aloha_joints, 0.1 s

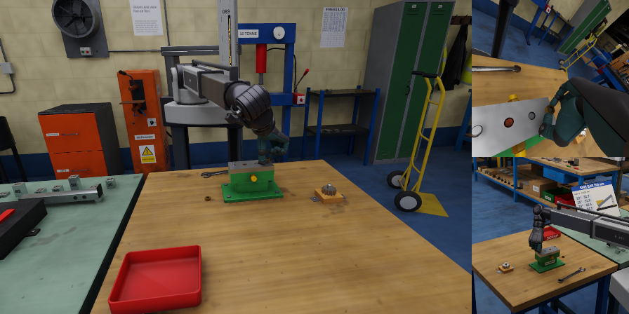R joints -30 87 236 32 -106 -118, 565 397 96, 0 0 -100, -88 48 0, 1, tips 18 31 105, 18 63 105, 7 33 70, -7 28 65, -17 31 57. Torso joints 709. Base. Camera 1295 414 394, -92 -15 -36, -15 99 -2
[-0.521, 1.526, 0.236, 0.565, -1.858, -2.053, 0.01, 0.018, 0.031, 0.105, 0.018, 0.063, 0.105, 0.007, 0.033, 0.070, -0.007, 0.028, 0.065, -0.017, 0.031, 0.057, 0.709, 0.000, 0.000, 0.000]

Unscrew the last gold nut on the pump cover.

[-0.490, 1.524, 0.196, 0.634, -1.638, -1.731, 0.06, 0.018, 0.028, 0.106, 0.017, 0.065, 0.105, 0.007, 0.033, 0.070, -0.007, 0.028, 0.064, -0.017, 0.031, 0.057, 0.709, 0.000, 0.000, 0.000]
